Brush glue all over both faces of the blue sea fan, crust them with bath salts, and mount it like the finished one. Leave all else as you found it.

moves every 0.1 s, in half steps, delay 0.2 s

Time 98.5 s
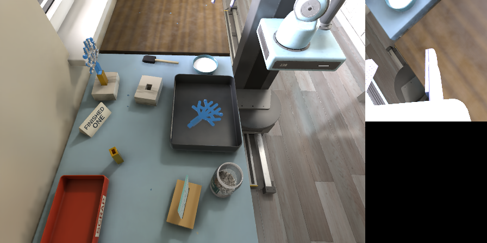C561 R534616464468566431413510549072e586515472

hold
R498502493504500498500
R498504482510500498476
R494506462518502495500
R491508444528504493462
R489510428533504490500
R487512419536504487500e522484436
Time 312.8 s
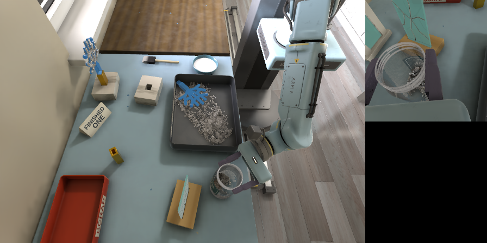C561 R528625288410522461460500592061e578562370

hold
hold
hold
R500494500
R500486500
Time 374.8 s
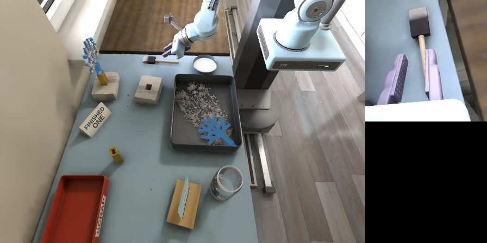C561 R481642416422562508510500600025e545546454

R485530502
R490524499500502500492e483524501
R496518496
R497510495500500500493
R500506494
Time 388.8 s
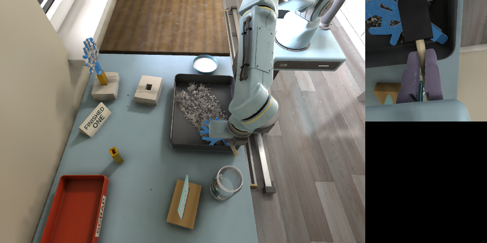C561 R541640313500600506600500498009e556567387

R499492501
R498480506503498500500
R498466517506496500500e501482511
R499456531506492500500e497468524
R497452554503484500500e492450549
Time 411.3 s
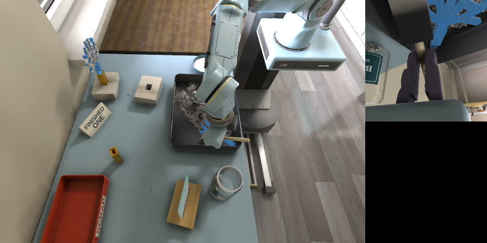C561 R534638316525596492533500595008e545577397

R501510501499496499500
R507504501499496499500
R514500499500494497500
R516500501500494497500
R516500501500496497500
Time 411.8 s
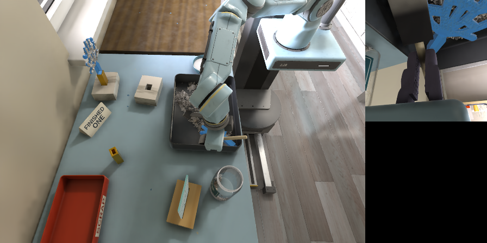C561 R534640316528596494522500598009e545579396

R514500499498496496500
R514500499498494496500
R514500499500494497500
R514500499500496497500
R514502499500496497500e497506503
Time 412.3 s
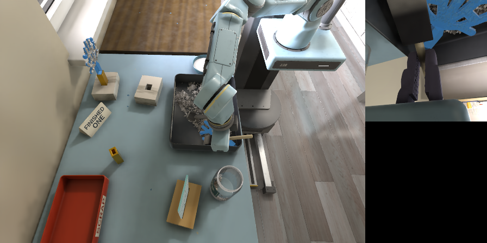C561 R538640316531595495517500599009e544578396

R513500501498496496500e495508503
R513500501498496496500
R516500501500494497500
R516502501500494497500
R514502499500496497500
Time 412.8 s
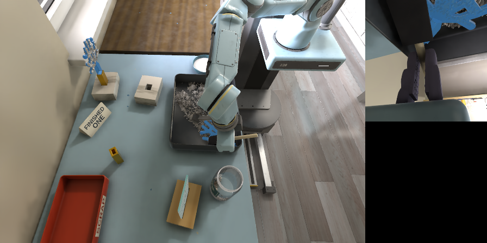C561 R542640316534594495512500599009e544579397

R514500499500496497500
R514500499500494497500
R514500499500494497500
R513500501500496497500
R514500499500496497500
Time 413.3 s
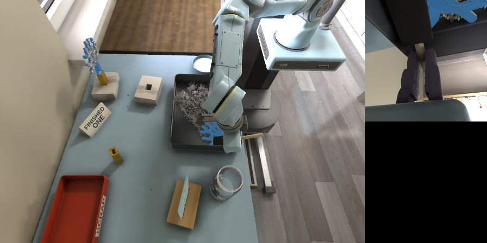C561 R546640316536593497507500600008e544579396

R510500501500496497500
hold
R500498500
R497492500
R496486499
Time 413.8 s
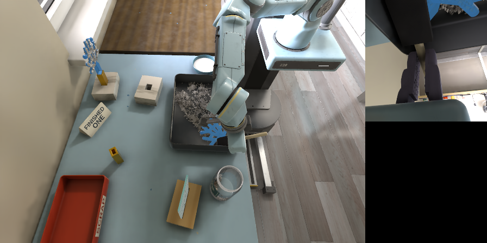C561 R548640316538593498504500600008e545579396

R496486499
R497490500
hold
hold
hold
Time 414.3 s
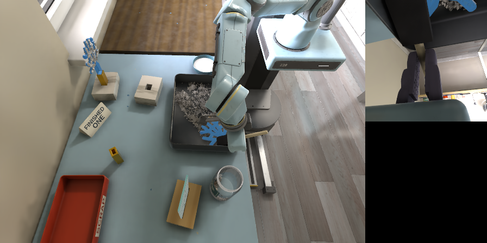C561 R547638316538593498504500600008e545577396

hold
hold
R500500500500502500500
R497500503502510504500
R493500505503520508500
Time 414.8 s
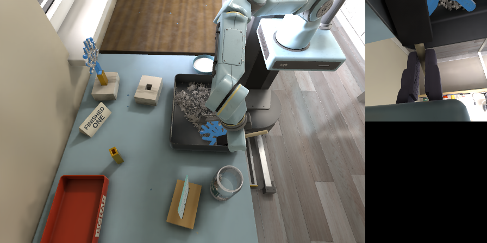C561 R547637316538593498504500600008e545577396

R489500506503534511500
R488500508505544512500e492480527
R485498511508548515500e494478524
R484500512508550515500
R485500511507548517500
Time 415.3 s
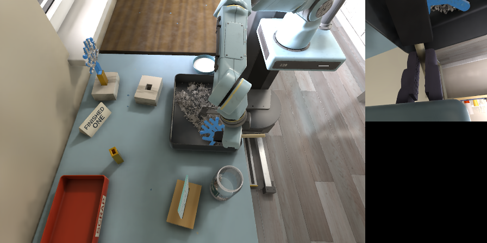C561 R545637318528596492533498594008e544572401

R485500511508546518500
R489504509513538522500
R491510508520528526500
R496514504529514531500
R499516501533504532500
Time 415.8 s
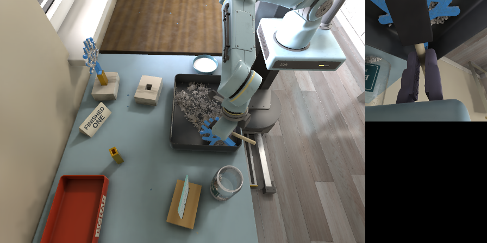C561 R541638321507600494568500573008e548564400

R500510500533500532500
R499504501532500531500
R500500500532498531500
R500500500533498532500e552514439
R500500500533500532500
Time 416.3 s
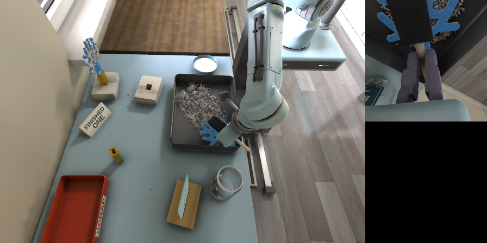C561 R540641321478595522571500570009e563562383

R500500500533500529500
R500500500533498529500
R501500499533498529500
R503500500527500524500
R503500500518500516500
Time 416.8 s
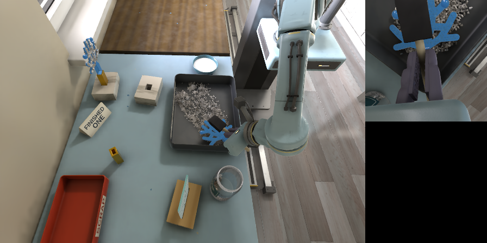C561 R540640321455577545571500570009e574566371

R500498500503500503500
R500496500491500489500
R499488501479500479500
R499482501470500471500
R500478500467500468500
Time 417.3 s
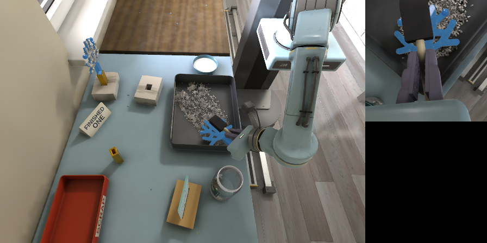C561 R540639321450571550571500570008e577566369

R501480499468500466500
R501484499474500475500e455480554
R500488500482500484500
R500494500491500492500
hold
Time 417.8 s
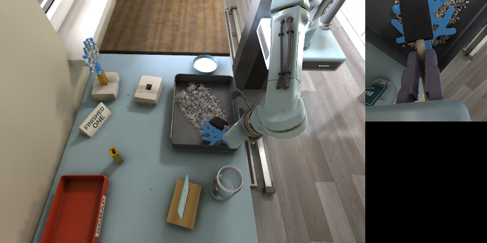C561 R540634321471591528571500571008e565558383

hold
hold
hold
hold
hold
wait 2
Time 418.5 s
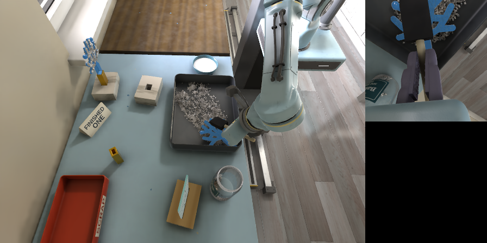C561 R540633321473593526571500571008e565558383

R500498503498500496500
R499496507494500492500
R495490517488500489500
R495484527485500487500
R494476548485502487500
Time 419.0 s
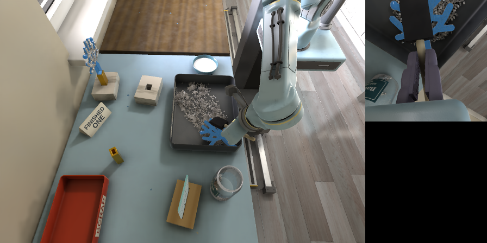C561 R540633322476594525571500571008e564558385

R495472568488500487500
R494474591491500489500e473452599
R493482607e479452605
R496490619497500497500e489450605
R496498625e498452605
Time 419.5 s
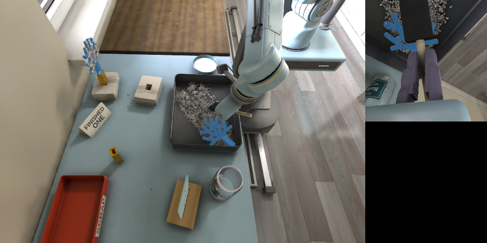C561 R538627340487598513571500571008e555545411

R495502629e505458603
R495502626e511462598
R497504623499500499500e517464595
R495510616e516472587
R496522601500500497500e510486573
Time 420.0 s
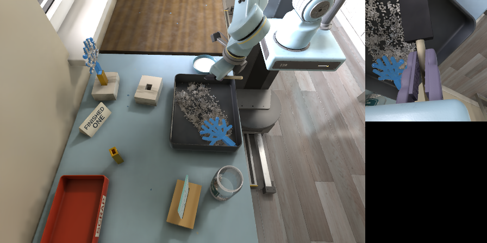C561 R537626371487598512571500571008e556535434

R496532585500500497500
R496542561
R498544541499502499500
R498540520
R500534508
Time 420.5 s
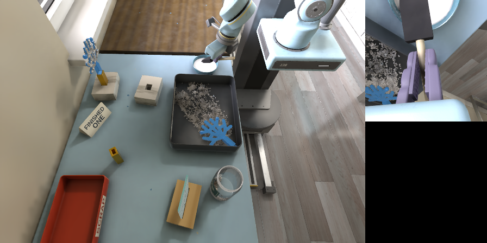C561 R535635397489599511571500571008e557532453

R500526500
R500518500
R500510500
hold
hold
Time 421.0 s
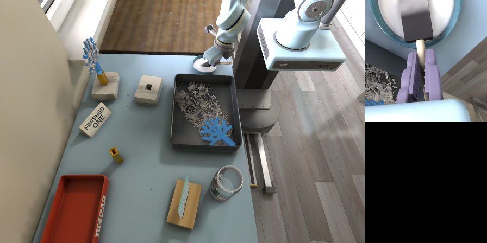C561 R535642399490599510571500570008e553535451

hold
hold
R500494500
R500486500e503498508
R500476497
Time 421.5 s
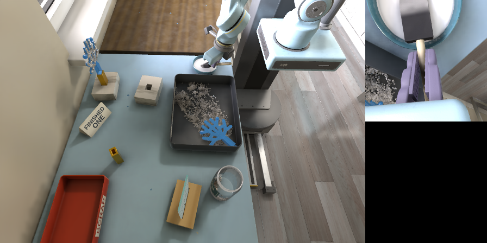C561 R535642399490599510571500570008e553535451

R498468493
R499456480501498501500
R498450463
R497454441
R494462420500498500500e493506454
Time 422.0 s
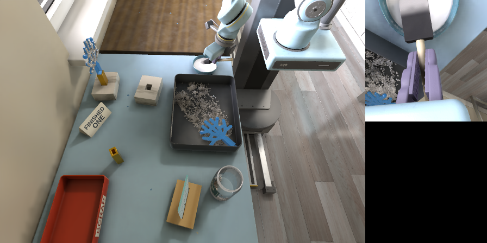C561 R535633396489599511571500571008e558531451

R492476404500496500500e482520439
R491488396500496500500e479528425
R492496389500496500500e478536416
R493502387500496500500e479540412
R493506387500496500500e485544409
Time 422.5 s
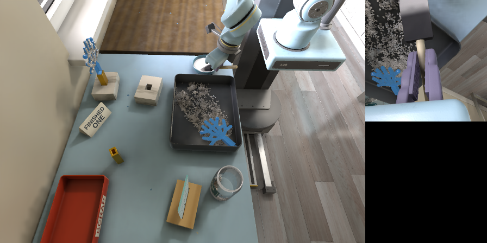C561 R534626372489599511569500572008e554536433

R493508387e492548407
R492514391499496501500e496552408
R491518399e499552414
R494524414499498501500e503550425
R496526432500498500500e504544439
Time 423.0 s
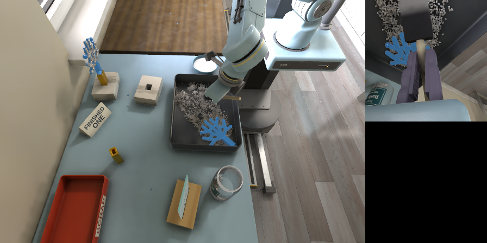C561 R532628341489599510566500575008e552550409

R498522458e502532459
R497518476e502520477
R498520490e498516490
R500522497e494514498
R500522500499498499500
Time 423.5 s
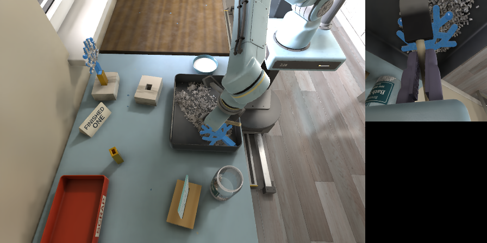C561 R532633328489599510566500575008e553557399

R499524501497498497500
R499520501497500497500
R501512501
R507504495499500499500
R509502492497500497500
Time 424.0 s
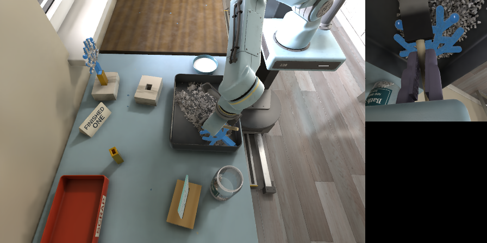C561 R531640328490599508565500576008e551561399

R512500489
R512500489497500497500
R511500488497500497500
R509502490497500497500
R511502491497500497500
